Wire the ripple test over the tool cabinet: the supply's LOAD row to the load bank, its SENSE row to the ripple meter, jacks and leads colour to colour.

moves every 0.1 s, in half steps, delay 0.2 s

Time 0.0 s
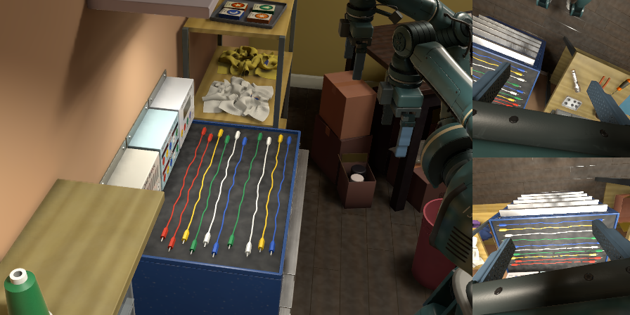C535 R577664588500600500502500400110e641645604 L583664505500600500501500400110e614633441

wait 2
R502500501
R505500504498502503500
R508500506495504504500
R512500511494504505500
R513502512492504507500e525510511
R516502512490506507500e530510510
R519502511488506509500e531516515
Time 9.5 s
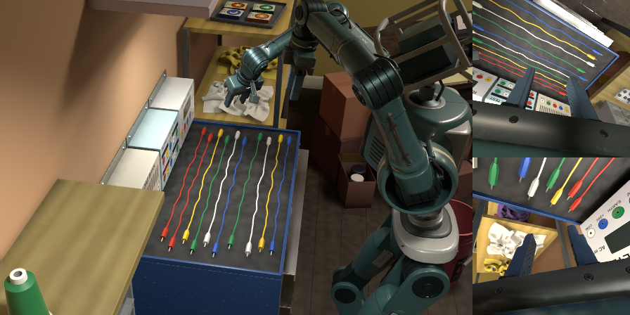C535 R500738667474587542411496454037e575672683 L535687583484599500514502401037e571638514

R439554525508518509500 L426564458499476514500
R452554514508512506500 L425564457498476513500
R464552508505508504500 L425564457498474513500e465530490
R474548505503504502500 L425564457497474515500e464532491
R480536503e485536489 L425566457495476514500e470526500
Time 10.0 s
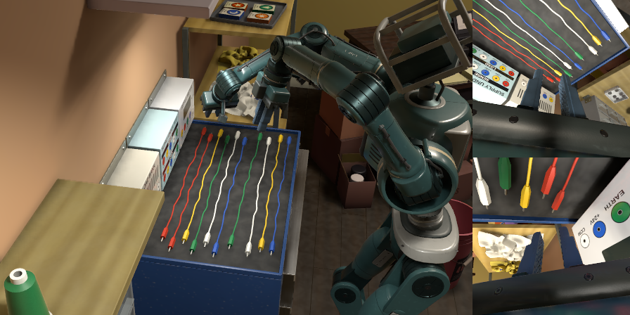C535 R485753673477582552405494468024e562685674 L514705572472596493536504407024e564644509

R487524501500502503500e491530496 L425564457495476514500e464528501
R493514502 L426564458495476514500e450548493
R497504500500500500500 L425564457495474514500e448558494
L425564457493474512500e450560498
L425564457493476512500e455556507
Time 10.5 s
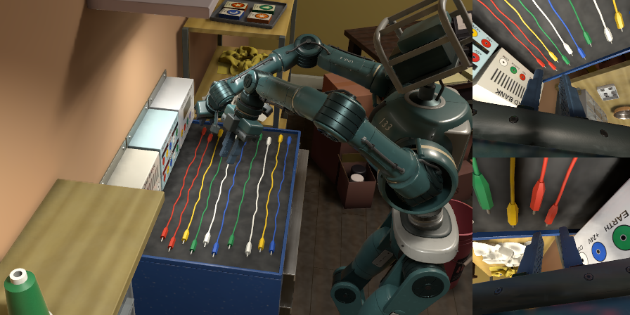C535 R482759673477582553405493470024e560692672 L494723560464591481556505417024e552656508

L425566457493476512500e458558509
L426566458491476513500e459562515
L428562462492476511500e460568518
L433562466493478510500e465564524
L443562476494482508500
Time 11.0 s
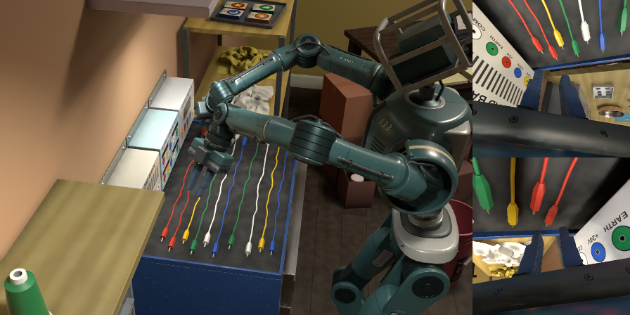C535 R482759673477582553405493469024e560691672 L474740548461585466573506432024e541672510

L454556488495488506500e478552531
L464552498498494503500e481554523
L473548503499498502500e483550520
R500500500 L482538504499498502500e490532520
L488526503
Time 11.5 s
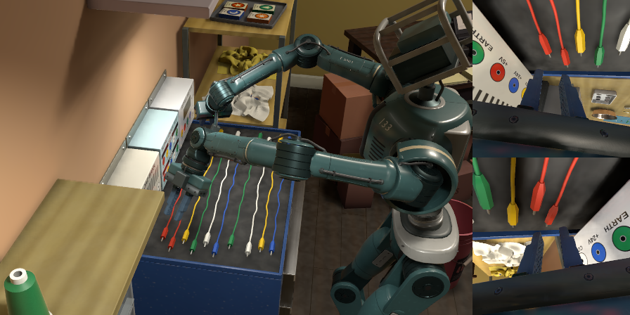C535 R482759673477582553405493469024e560691672 L462756545461582458580507440024e535687517

L493512502
hold
hold
hold
hold
R491512498 L488510503
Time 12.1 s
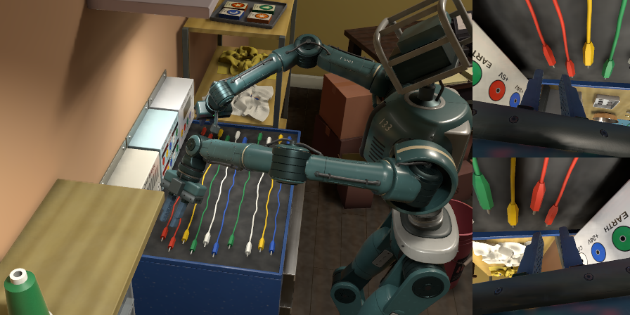C535 R482759673477582553405493469024e560691672 L461759545461582458580507440024e534690519

R482522497 L475522507499502502500
R484534498500498500500 L481534506
R493536500 L493538502
R500528500 L500530500
R501520498 L502520501
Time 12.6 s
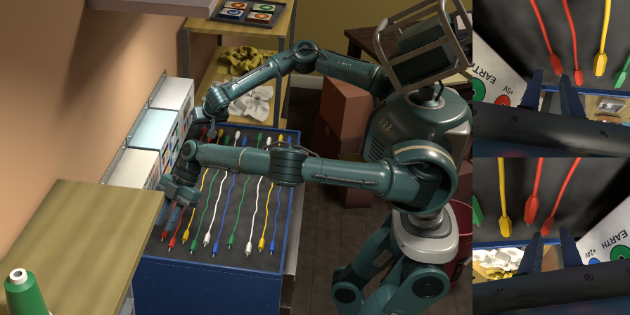C535 R479766673477582553405493469024e558696669 L457766546460581458579507440024e533695523

R500510500 L500510500
R500506500 L500506500
R500502500
hold
L500500500500500500476
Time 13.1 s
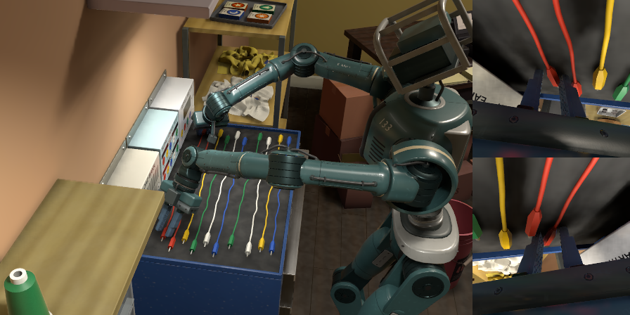C535 R479768673476581553405493469024e557698669 L457769546460581458579507439024e533697524

hold
hold
hold
hold
L499500502
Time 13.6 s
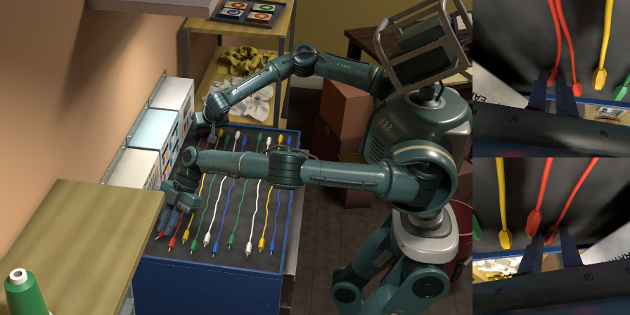C535 R479768673476581553405493469024e557698669 L457769546460581458579507439013e533697524

R500502500498500499476 L499500504
L501500508
L501498508
R500500497 L501498506
R498498493 L500498503
R499490492500498500500 L502496501500502500500
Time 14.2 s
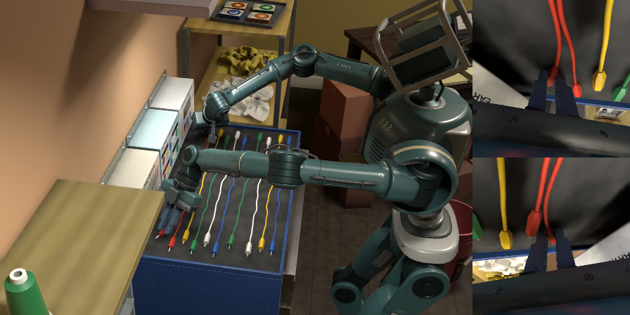C535 R479768673477582553405493469013e557698669 L458769548460581458579507439013e533697525

R502480494500496503500 L502492501500506500500
R504470488500490503500 L502486501500510500500
R508462476499486502500 L500480503500512500500
R513462455499480502500e510462510 L502478504500514500500
R518464439499476502500e512458507 L503478502500518500500
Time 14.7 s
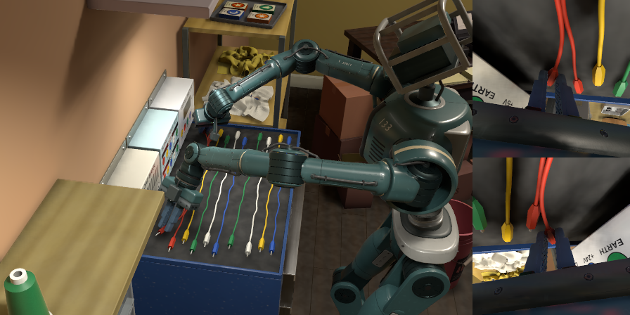C535 R480762669472582550408492462013e559694671 L458766548457581460575507434013e533694522

R520464428499472502500 L510476500500524500500
R520466423499472502500 L516474502498528499500
R515470419498472503500 L520472503500532497500
R506478418498472503500 L520470503501536498500
R495484412497470500500e491488476 L523468502500536500500
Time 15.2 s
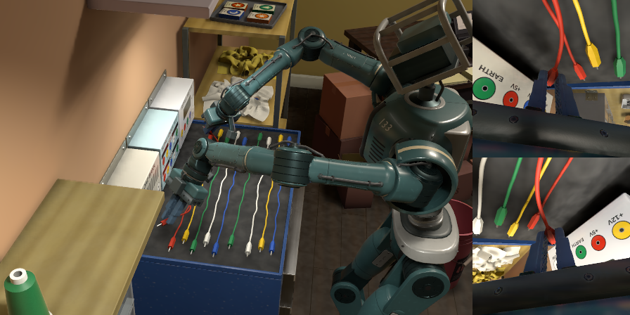C535 R485753650458581541420489440013e562685673 L461759549450582471558506419013e535687512

R487490409497470500500e486490465 L523470502498536499500
R483492408498470503500e483498463 L523472502498538499500
R482494410498470503500e483504463 L520470503500538500500
R482494410497472500500e482506460 L515470503500536500500
R481496407497472500500e484506458 L504474505500538500500
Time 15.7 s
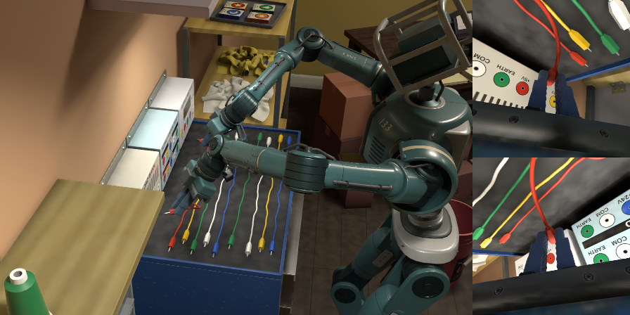C535 R482750625447581526440486421013e558683664 L467750550443581490526506404013e541680498

R479498410496470502500e485508459 L491482508498536499500
R477498416496470502500e486514462 L480492510500534500500
R474500421497472500500e487516461 L477502511500528500500
R471504424497472500500e486520458 L480508507500520500500
R472506430496472502500e489522465 L484512505500514500500
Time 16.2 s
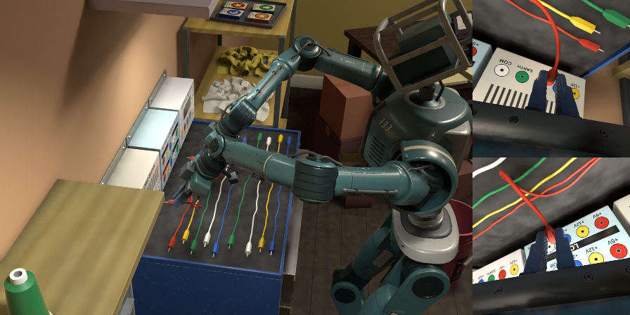C535 R476749601442581508464484408013e554686652 L465746552443582508494506400013e543681492

R472510440496476502500e490524466 L486512505500508500500
R474512461497482500500 L489510505500506500500
R477518481498488499500 L492512501500506500500
R482516494 L494508501
R490514500500498500500 L494504501500502500500
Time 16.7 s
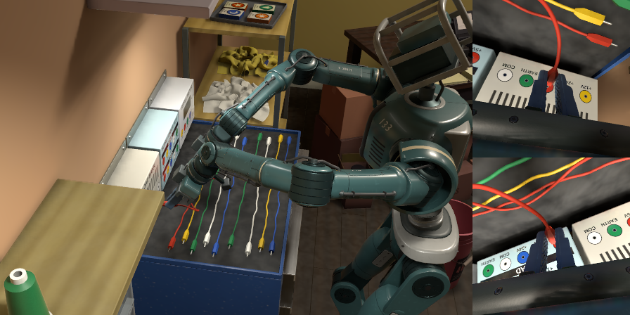C535 R468752588441581495483481403013e551693644 L461750553444582513485506401013e542684493

hold
L500502500
R500500500
hold
R497500500
R490500500496500502500 L496500499
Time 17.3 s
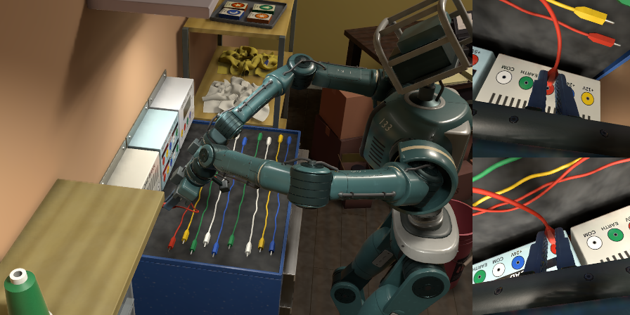C535 R467754588441581494484481403013e551694643 L461750553444582514484506401013e542685493

R483500503493500502500 L490502500498502499500
R482500504494500501500 L487502501
R483500503 L486500502
R487500501 L488498503
R486500502 L486498502
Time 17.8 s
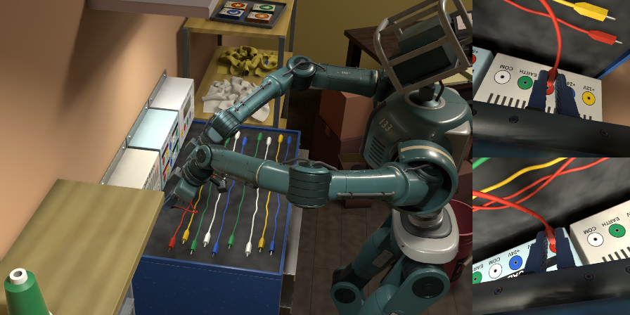C535 R464754589441580491484477404013e551697642 L458751553445582514483505402013e541686495

R479500505 L483500503
R472500507 L478504503
R465502511501500506500 L474504505502500504500
R455502517500502510500 L469504505502500507500
R449502519 L466504505502502507500
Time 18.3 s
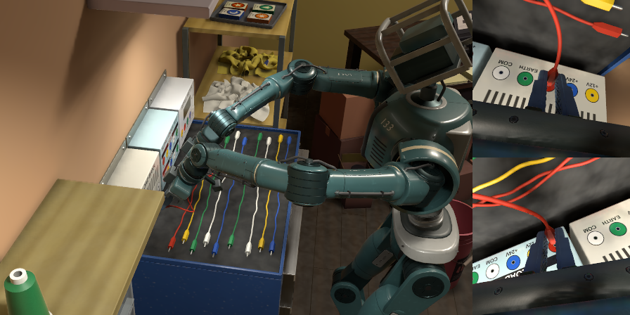C535 R463754589443582491483478404013e551699639 L455750554445582513484505401013e539687498

R461508516502504507500 L465504504501500506500
R474508515 L468504504
R477506515502502504500 L470504503
R486506509500500500500 L482502501501500506500
R498504503500500497500 L493502500500500503500
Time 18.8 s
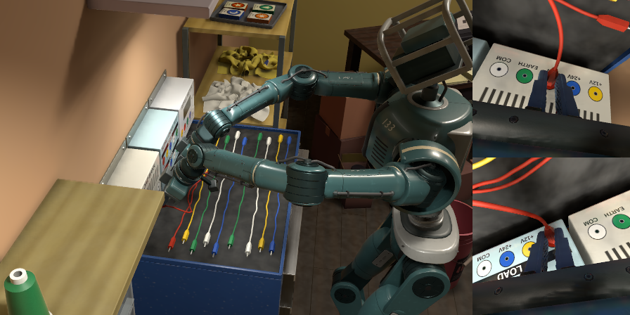C535 R458753589439579492484477404011e550701637 L453750554444582514483505402013e538688499

R502504501 L499502502500500500500
R504504501 L502502501
R504504501 L502502501
hold
hold
